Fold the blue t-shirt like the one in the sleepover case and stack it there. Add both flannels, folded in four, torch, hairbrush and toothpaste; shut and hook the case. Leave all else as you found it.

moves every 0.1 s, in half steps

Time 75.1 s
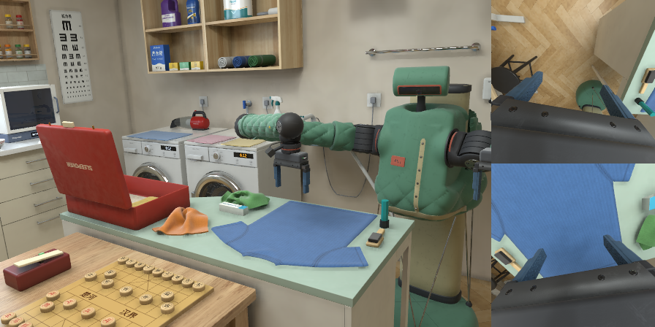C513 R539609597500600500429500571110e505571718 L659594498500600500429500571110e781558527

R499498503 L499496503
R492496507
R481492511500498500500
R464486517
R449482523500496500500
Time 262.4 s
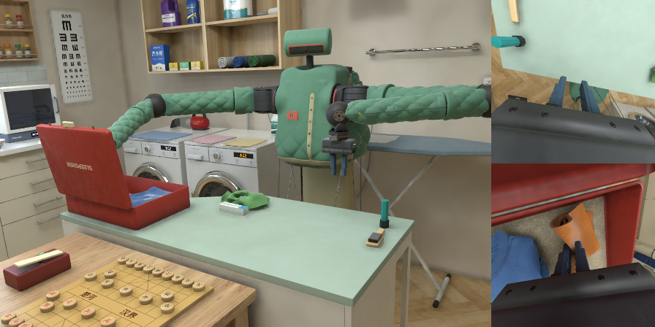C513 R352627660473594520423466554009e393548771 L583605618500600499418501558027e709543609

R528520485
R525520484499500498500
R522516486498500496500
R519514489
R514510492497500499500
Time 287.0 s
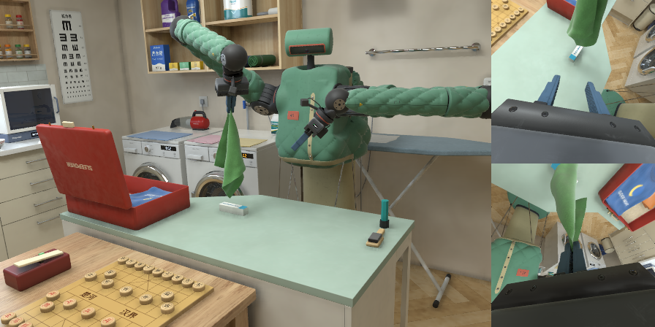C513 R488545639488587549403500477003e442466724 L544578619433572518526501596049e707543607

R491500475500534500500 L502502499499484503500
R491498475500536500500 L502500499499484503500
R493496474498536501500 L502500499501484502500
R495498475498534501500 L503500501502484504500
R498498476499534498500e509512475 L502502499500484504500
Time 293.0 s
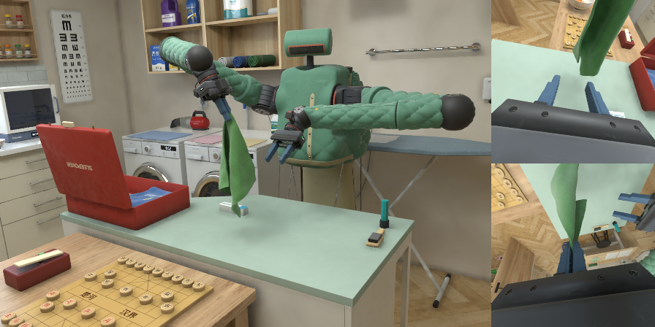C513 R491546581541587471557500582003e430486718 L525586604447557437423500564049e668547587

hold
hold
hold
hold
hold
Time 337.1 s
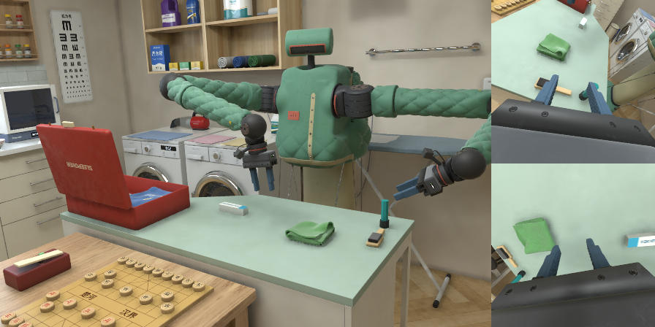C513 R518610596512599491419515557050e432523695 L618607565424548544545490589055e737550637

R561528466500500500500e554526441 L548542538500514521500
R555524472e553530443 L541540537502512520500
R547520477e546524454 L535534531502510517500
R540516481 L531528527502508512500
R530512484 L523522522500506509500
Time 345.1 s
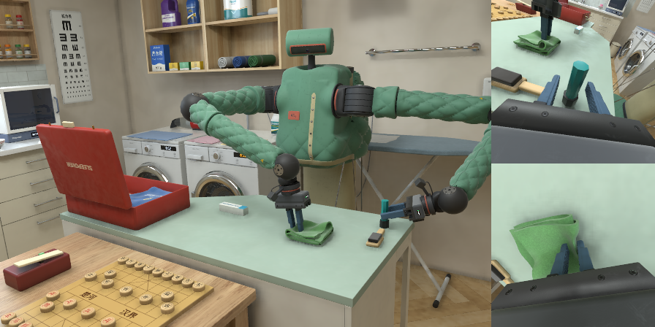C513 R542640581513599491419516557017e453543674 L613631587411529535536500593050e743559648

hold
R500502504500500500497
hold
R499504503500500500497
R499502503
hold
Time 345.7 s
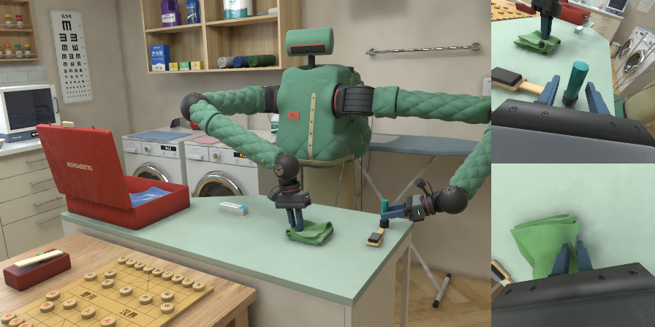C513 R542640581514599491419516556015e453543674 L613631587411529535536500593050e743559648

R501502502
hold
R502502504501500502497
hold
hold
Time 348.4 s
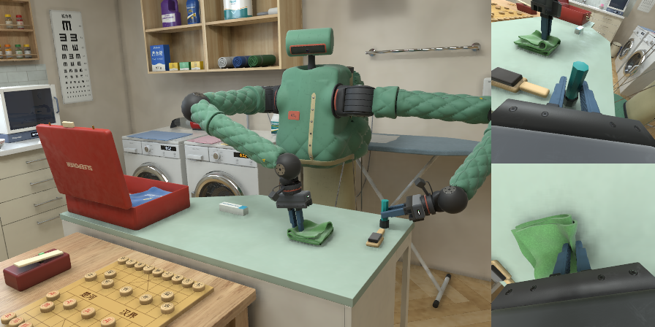C513 R542640580513599491419516557012e454542673 L613631587411529534536500593026e744559648

hold
L502498504500500500492
hold
L499498503
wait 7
R502494504 L499492503
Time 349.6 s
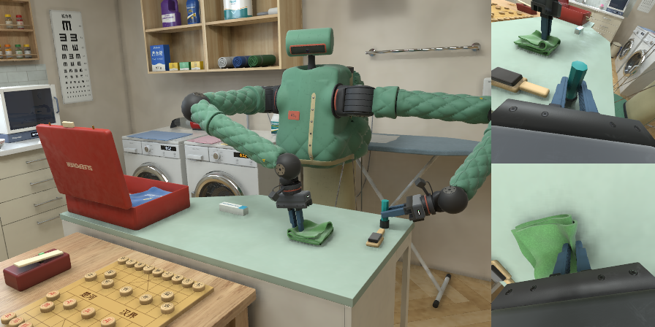C513 R542640580513599491419516557012e454542673 L613631587411529534536500593021e744559648

R502484504 L499484503499500498500
R503472501 L499474503498498496500
R503462501501500502500 L500468504498498496500
R505448502501500502496 L500460504498498496500
R505440502501500502500e518474490 L500454504497498495500
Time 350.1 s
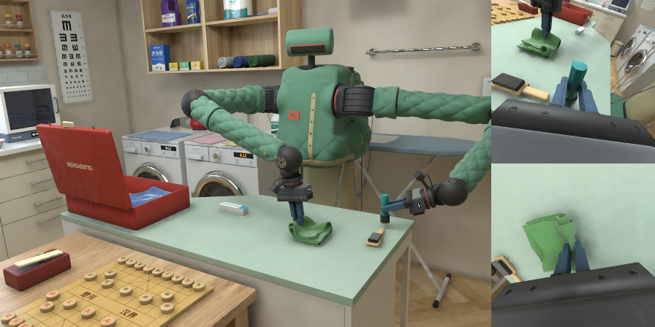C513 R543633580512599492419514557009e454538673 L613625587411532533535500594021e746559652

R501430502501500502500e515468494 L499448503498496492500e503504510
R498420501501500502500e512464498 L494444501499494489500e503504510
R491420505504500503500e509468500 L491444500497492486500
R485418506e503464505 L488446500495490482500
R479420512501500502500 L485454497495488478500
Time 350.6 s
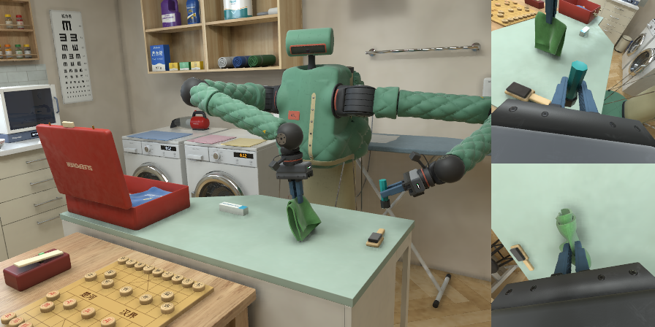C513 R542615580510599493419512557009e454526675 L612613587413541527530499595021e749560658

R472422515501500502500 L482462496496486477500
R466424516502500504500 L482468496496486477500
R462432518 L482470496495486478500
R453438523e478474523 L482468496495486478500
R444446526e471478530 L483468498496484477500
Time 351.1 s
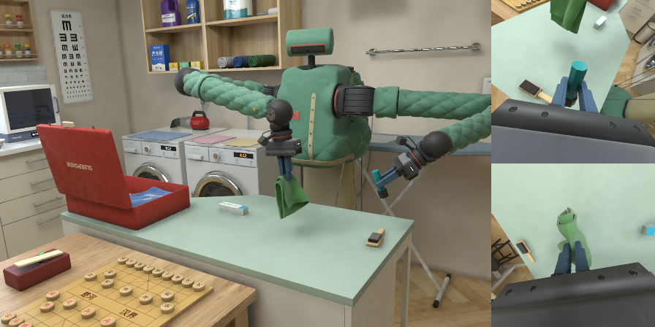C513 R534597583508600494419510557009e447516683 L608605585421560515517498598021e748556656

R435458531e465486533 L483468498496484477500
R431468533e464494534 L483470498496486477500
R430474534e462498535 L482472496496486477500
R429476532e463498536 L482474496499486478500
R429472532501500502500 L482476496499484478500
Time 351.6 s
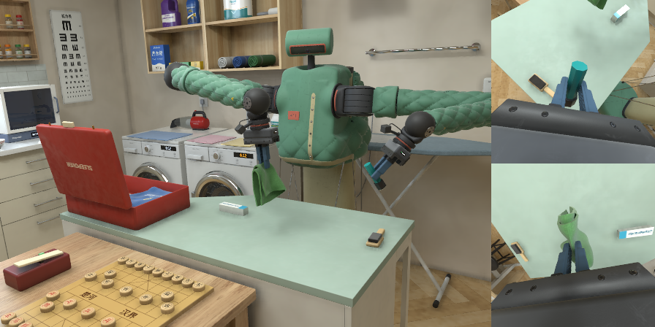C513 R515587592508600494419510557009e435512695 L603597583435576502502499600021e745554650

R430472534 L483480498501484477500
R430472534 L481484499504484477500
R428476535e465502540 L479486500504484477500
R427480533e468500541 L478488498505484479500
R427484533e469504540 L478488498505484479500
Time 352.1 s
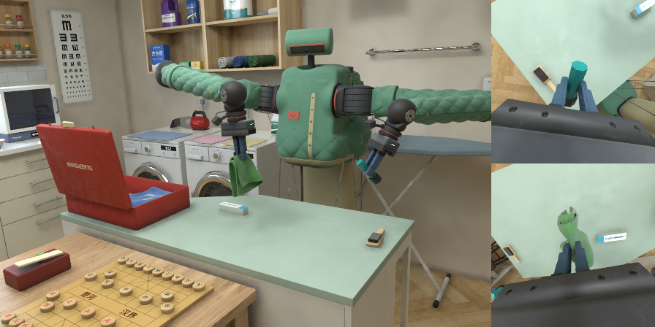C513 R498582599507600494418509557009e424510709 L598594582451587497488497599021e738551639

R428488535e469510540 L479490500506484478500
R426490536e468510542 L479488500506484478500
R428492535e470510541 L479488500505484479500
R426494536e472512540 L481488499505484479500
R428494535e472514540 L481486499506484478500
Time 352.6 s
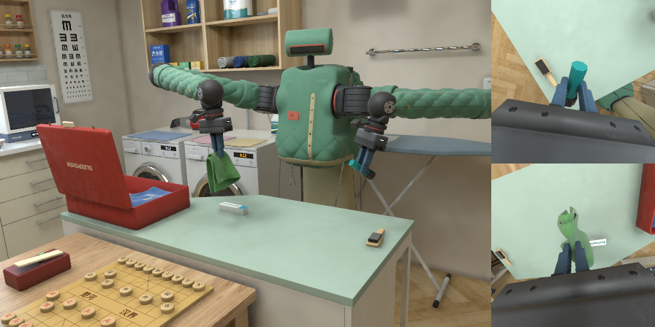C513 R477580608507600495418509557009e414511724 L592592581471595495472496596021e728548626

R427496533e475512539 L481488499506484478500
R425496534 L479488500505484477500
R426496536 L480488502505484479500
R433496532 L482486501504484482500
R443496529e487510526 L485488501505486484500
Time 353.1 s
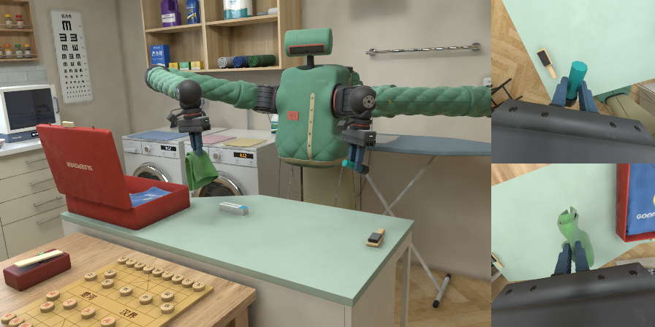C513 R458579616507600495418509557009e407514737 L587590580489599497457498590021e716544614

R453494523e490506519 L488490502503490485500
R460494519e492510514 L489490501502492487500
R470498516e495508507 L492492502502494492500
R480498513e498508501 L495494503502496495500
R490496508
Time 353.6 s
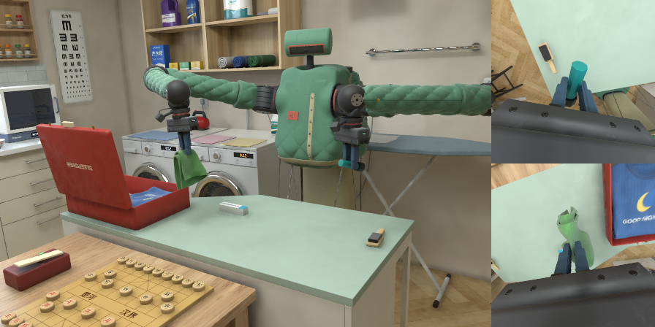C513 R449579620507600495419509557009e404514744 L585588580499600500451500587021e709541609

L499496503501498497500
hold
L499498503500500500500
hold
hold
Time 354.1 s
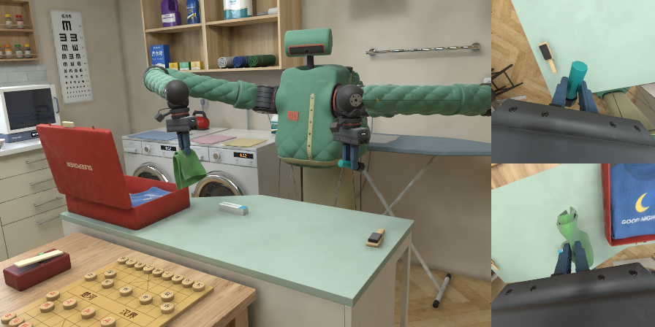C513 R448579621507600495419509557009e404514744 L585588580500600500450500587021e708541608

hold
hold
hold
hold
hold
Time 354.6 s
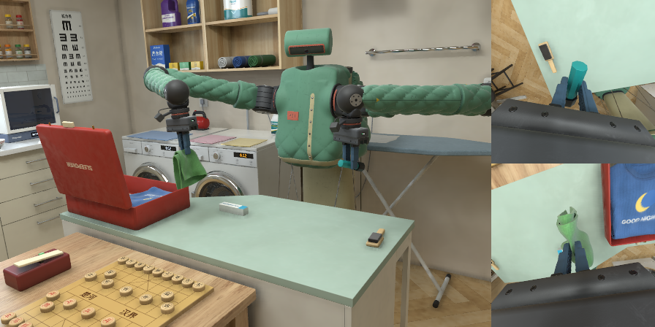C513 R448579621507600495419509557009e404514744 L585588580500600500450500587021e708541608

hold
hold
hold
hold
hold
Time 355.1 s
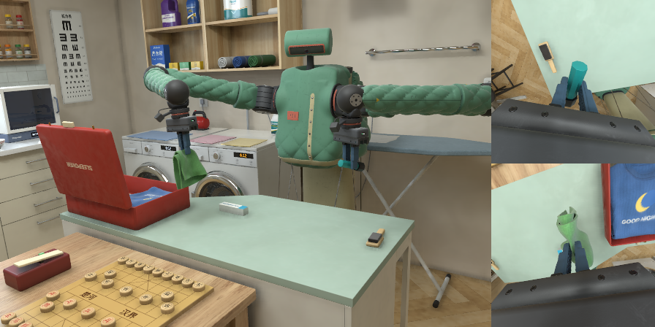C513 R448579621507600495419509557009e404514744 L585588580500600500450500587021e708541608

hold
hold
hold
hold
hold
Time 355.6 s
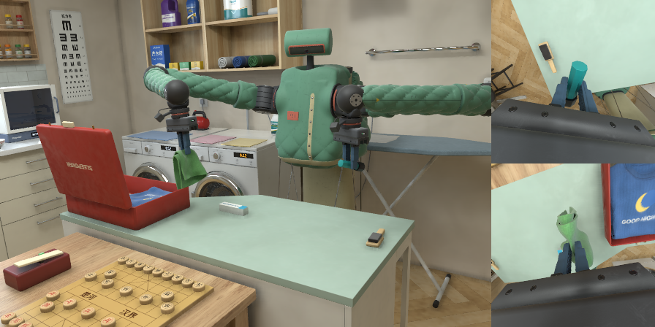C513 R448579621507600495419509557009e404514744 L585588580500600500450500587021e708541608

hold
hold
hold
hold
hold
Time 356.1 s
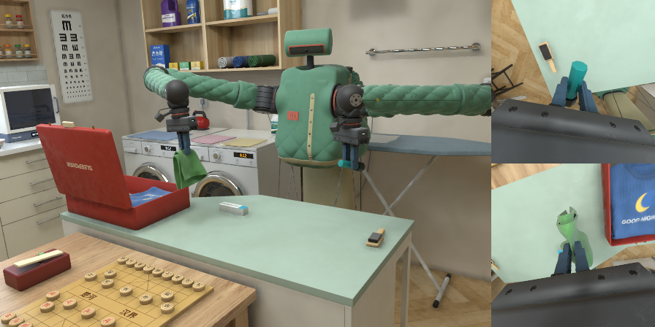C513 R448579621507600495419509557009e404514744 L585588580500600500450500587021e708541608

hold
hold
hold
hold
B501494500
B504483500
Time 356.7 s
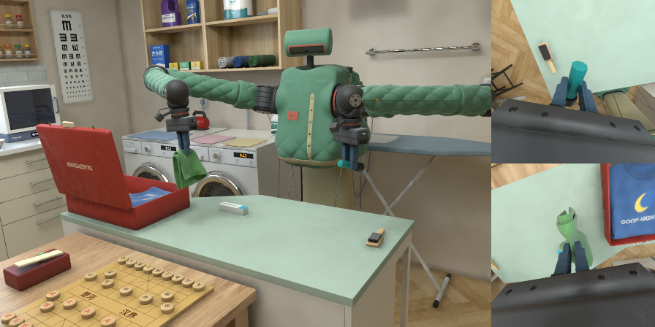C513 R447579621507600495418508557009e403514745 L584589581500600500450500587021e707541609

B508470500
B511459500
B513450500
B515442500
B516438500
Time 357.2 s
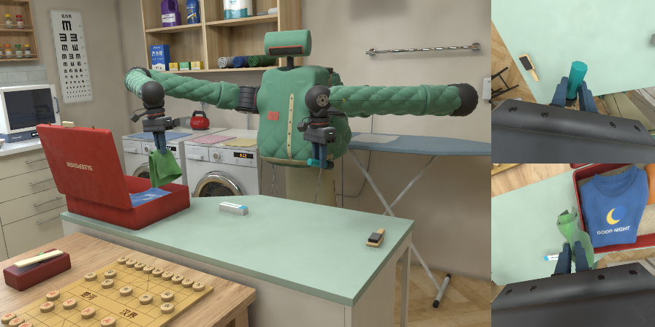C513 R425579629507600495419509557009e381515753 L562588589500600500450500587021e685541616

B516438499
B515440499
B513447499
B511456499
B509466499
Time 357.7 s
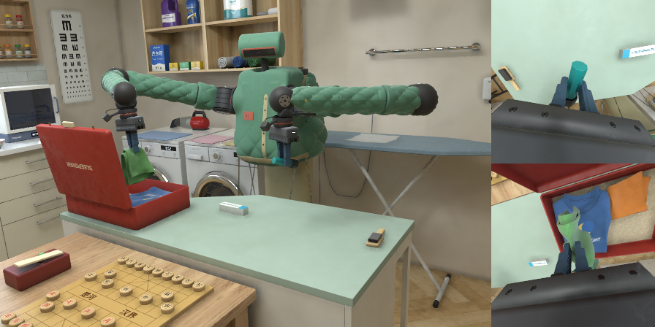C513 R397579640507600495419509557009e354514763 L534588600500600500450500587021e658541627

B505480500
hold
hold
hold
hold
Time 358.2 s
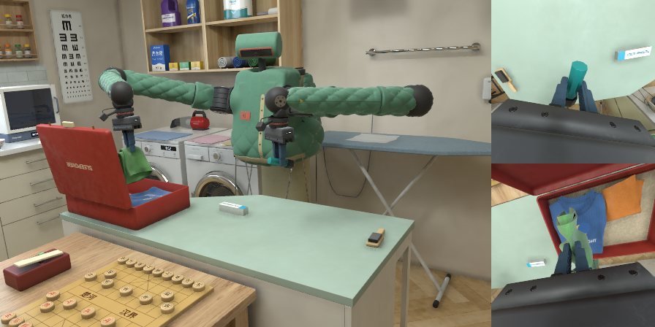C513 R394579642507600495419509557009e349514765 L530588601500600500450500587021e653541629

hold
hold
hold
hold
hold
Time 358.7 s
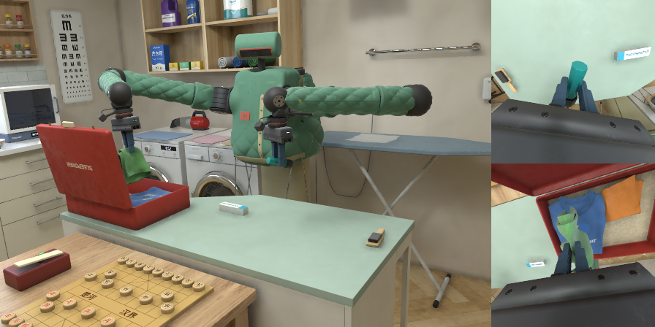C513 R393579642507600495419509557009e349514766 L529588601500600500450500587021e653541629

hold
hold
hold
hold
hold
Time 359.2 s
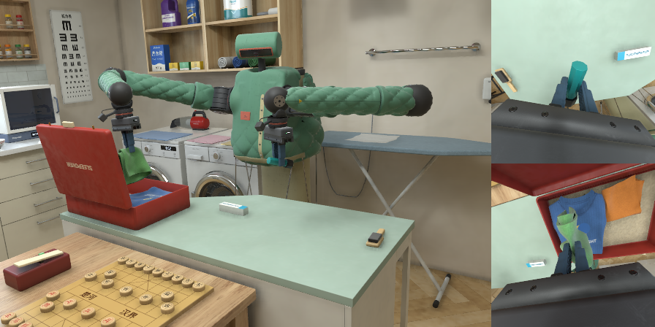C513 R393579642507600495419509557009e349514765 L529588601500600500450500587021e653541629

hold
hold
hold
hold
hold
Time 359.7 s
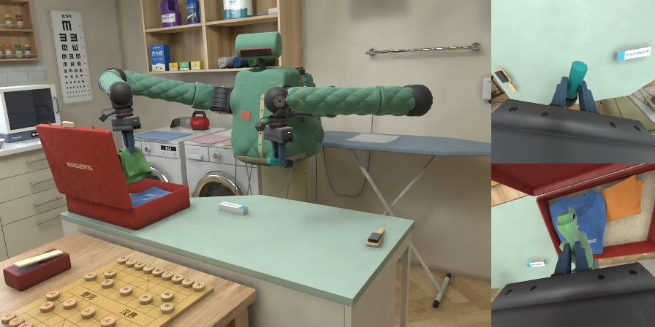C513 R393579642507600495419509557009e349514765 L529588601500600500450500587021e653541629

hold
hold
hold
hold
hold
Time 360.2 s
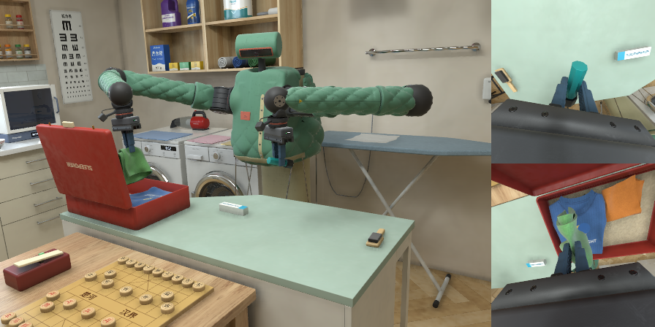C513 R393579642507600495419509557009e349514765 L529588601500600500450500587021e653541629

hold
hold
hold
hold
hold
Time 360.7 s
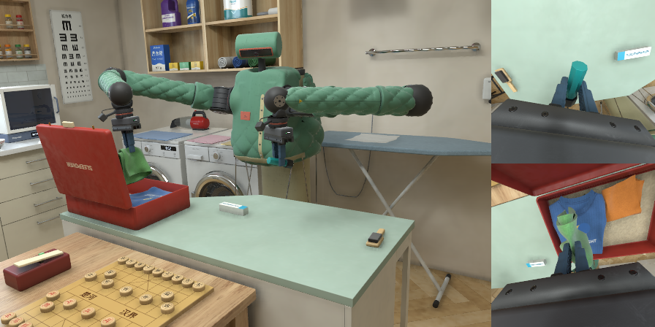C513 R393579642507600495419509557009e349514765 L529588601500600500450500587021e653541629

hold
hold
hold
hold
hold
hold
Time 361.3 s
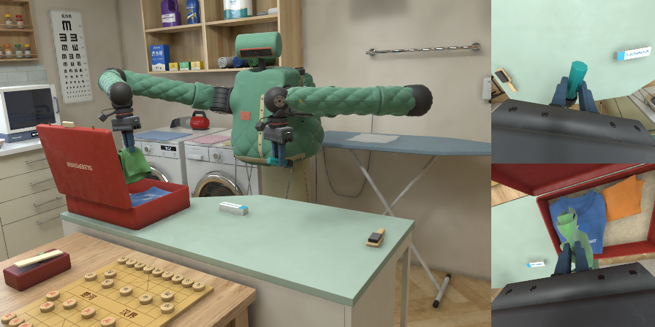C513 R393579642507600495419509557009e349514765 L529588601500600500450500587021e653541629

R496498505 L496496505
R490500508 L490496508500498500500
R482502510 L485496510
R477502512499500498500 L482496512501496497500
R471504514 L476496515501496497500
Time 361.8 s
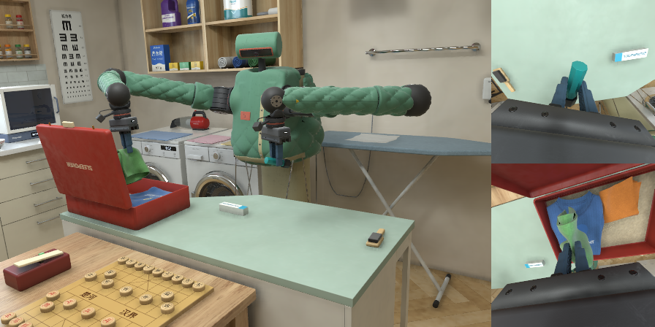C513 R391580643507600495419509557009e348515768 L527588602500600500449500586021e650541627

R467504516499500498500 L473496517502494499500
R464506517 L468496520502494499500
R459506520497500499500e493512515 L463496520502492499500
R456508520 L461496521501492497500
R454506521498500496500 L462496523501492497500
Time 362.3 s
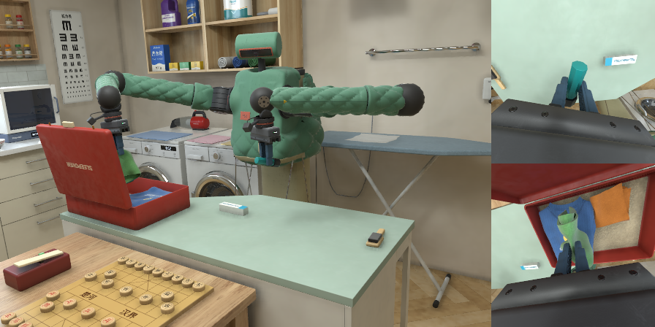C513 R380582647509599493419511557009e346518774 L518588607502600502443500582021e642540622

R454506521 L461496524504494498500
R454508521 L460496522504494498500e449488473
R456514520497500499500 L461496521502492499500
R459518518e494516510 L461496521502492499500
R464522517498500496500 L462496523502492499500
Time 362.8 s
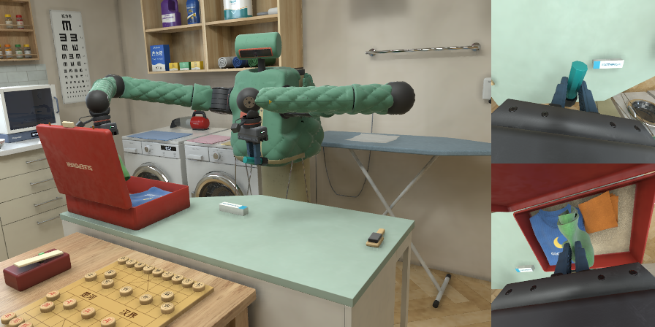C513 R368586652511599492419513557009e343522781 L508588612504600504438499579021e632537617

R467528516498500496500 L462496523501492497500
R473536513498500496500 L461496521501494497500
R477538508 L460496522504494498500
R480542509496500497500 L461498521504492498500
R481542511 L462498523502492499500
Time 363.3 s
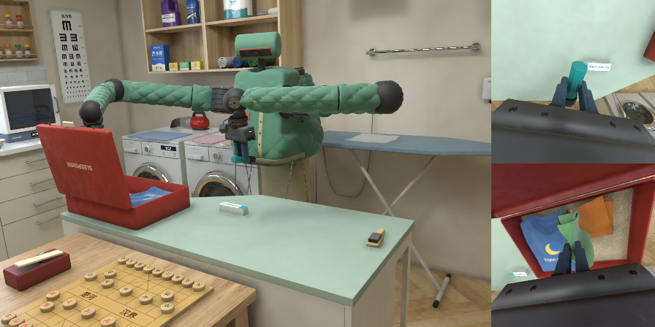C513 R361596654513599491419516557009e341528785 L497588617506600507433499574021e621536612

R478538514496500497500e496524497 L464496522502492499500
R478536514498500496500e497522499 L462496523501492497500
R477534517497500495500e496526502 L461496521501494497500e445490482
R476538518497500495497 L461498521502494499500
R472534520495500496497 L461496521504492498500
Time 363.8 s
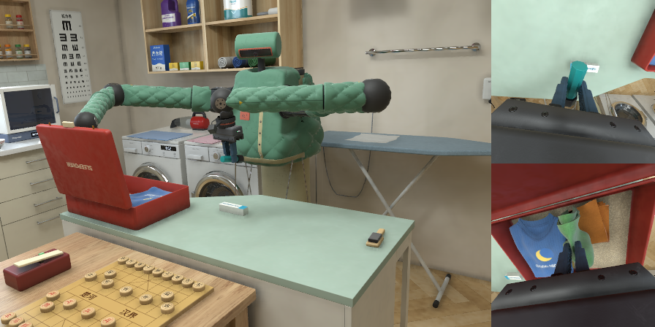C513 R355607657517598489420520556008e340534790 L487588622507599508428499570021e610533608

R473532522495500496497 L464496522504492498500
R473530522495500496497 L462496523502492499500
R475530521495500496497 L463498520501492497500
R475530521497500495497 L463498520501494497500
R473532522497500495497e499520503 L463498520502494499500e447496490
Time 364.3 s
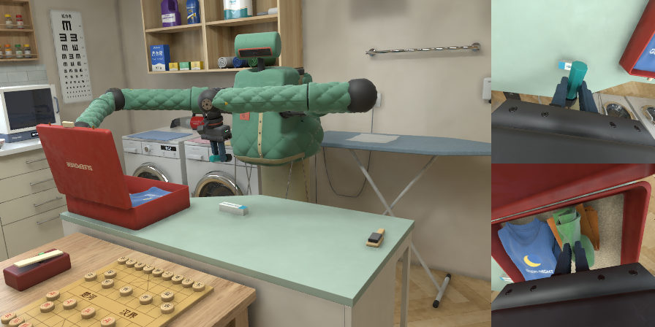C513 R347616663521597485421525555008e338540796 L477588628509599511423500564021e598532606

R475530521495500496497 L466496521502492499500
R477530520495500496497 L466496521502492499500
R478528519498500496497 L467496518502494499500
R481526515498500496497 L470498516502494499500
R486520512498500496497 L477498512502494499500
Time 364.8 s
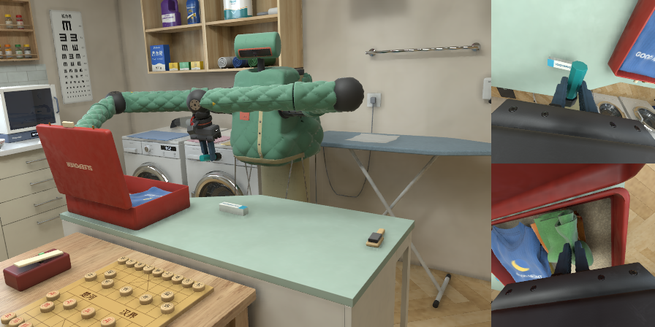C513 R340625667524595483422530555008e338544801 L467588632510599513420500559021e587531604

R491516509499500498497 L483498511502496499500
R495510507497500499497 L489496508
R496506505498500501497 L494496506500498500500
R497502504500500500497 L497496504
hold
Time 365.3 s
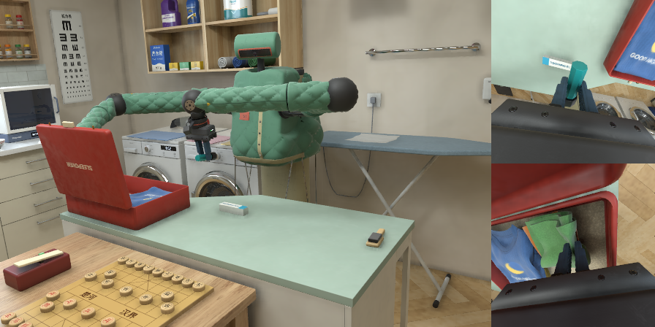C513 R338628669525595482422531554008e338546802 L464588634510599514418500557021e583531604

R503496501500500500497
L503498501
R503496501500500500497
hold
hold
R504494500 L504498500
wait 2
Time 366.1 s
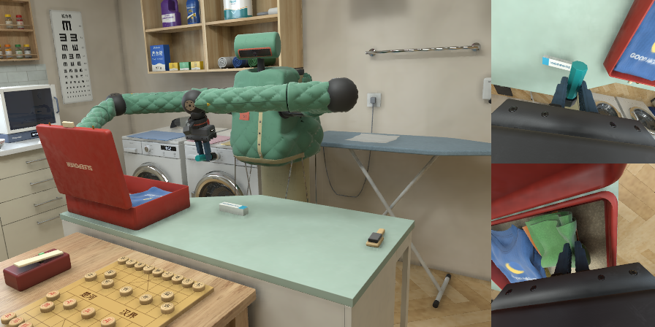C513 R338628669525595482422531554008e338546802 L464588634510599514418500557021e583531604

hold
R506504499
R508510498
R506506499500500500497
R504500500500500500497
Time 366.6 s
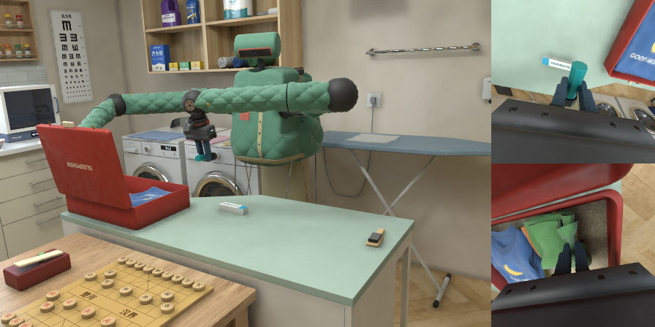C513 R339630669525595483422531554008e338547802 L464588634510599514418500557021e583531604

R504496500500500500497
R504496500499500498497
R503496501497500499497
R503498501498500501497
R503496501500500500497
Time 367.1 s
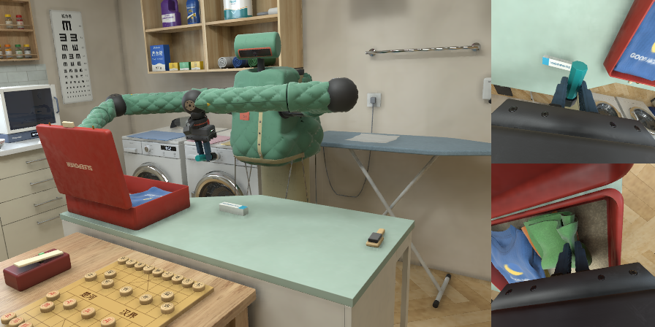C513 R339630669525595482422531554008e338547802 L464588634510599514418500557021e583531604

R503496501500500500497
R503496501500500500497
R503496501500500500519
hold
hold
hold
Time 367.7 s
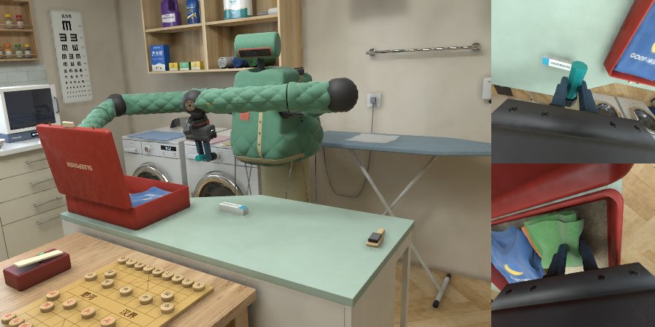C513 R339630668526595482422531554027e338547802 L464588634510599514418500557021e583531604

hold
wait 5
R501486502
R498472505e500490488 Le490504499
R496454509501502502500
R495442512
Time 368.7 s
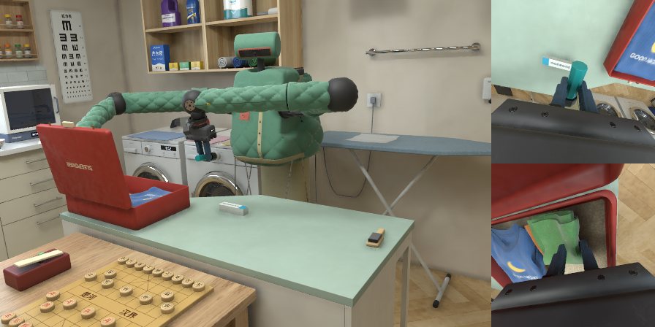C513 R338627669526595482422531554027e338545803 L464588634510599514418500557021e583531604

R498430517502500504500
R501418522504500507500
R505412527507500508500e503462505
R507416530508500510500
R508424544504498511500
